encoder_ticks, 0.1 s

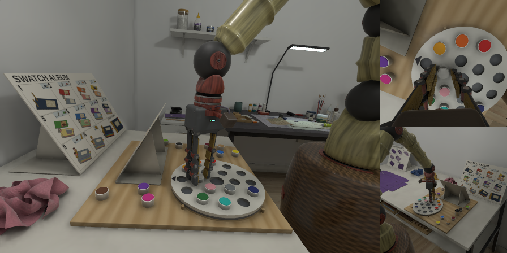R joints -35 10 31 100 0 39 71, 454 294 51, 0 0 -100, -59 -81 0, 34. Torso joints 134. Base. Camera 334 701 299, 35 -89 -28, -92 -38 8
1651,2165,2398,3186,2044,2488,2861,34,134,0,0,2048

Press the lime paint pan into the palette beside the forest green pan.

1652,2166,2398,3185,2044,2488,2860,41,134,0,0,2048
